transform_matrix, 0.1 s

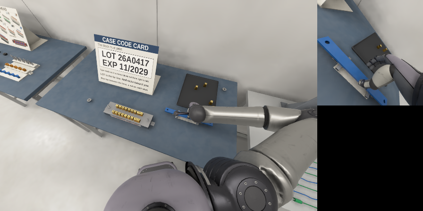R 385 -242 54, 0 1 -100, 87 -50 0, 42, tips 13 12 105, 20 67 105, 6 66 105, -8 34 55. Base. Head -10 59. Camera 117 -15 641, 51 -9 -86, -18 -98 0
matrix: 0.497 0.868 0.001 0.385 0.868 -0.497 0.005 -0.242 0.005 -0.002 -1.000 0.054; gripper: 0.042; thumb: 0.013 0.012 0.105; index: 0.020 0.067 0.105; middle: 0.006 0.066 0.105; ring: -0.008 0.034 0.055
base: 0.000 0.000 0.000
head: -0.181 1.027

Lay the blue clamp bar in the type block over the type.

matrix: 0.504 0.864 0.000 0.383 0.864 -0.504 0.006 -0.239 0.005 -0.003 -1.000 0.035
